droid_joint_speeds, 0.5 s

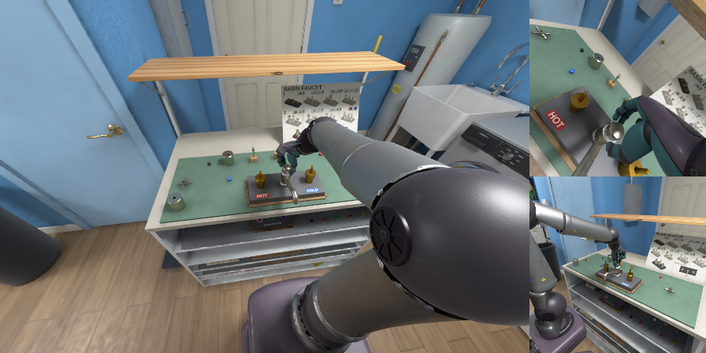R joints 36 0 27 110 26 40 -44, 487 -1 131, -1 0 -100, 95 33 -1, 40, tips 14 19 124, 24 74 125, 7 74 125, -10 40 66, -21 40 59. Torso joints 553. Base. Head -7 46. Camera 21 143 580, 69 -9 -72, -13 -99 0

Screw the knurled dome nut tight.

[0.13, 0.70, 0.30, -0.72, -0.24, 1.19, -1.53, 0.58, 0.000, 0.000, 0.000, 0.000, 0.000, 0.000, 0.000, 0.000, 0.000, 0.000, 0.000, 0.000, 0.000, 0.000, 0.000, 0.000, 0.000, 0.000, 0.000, 0.00, 0.00]
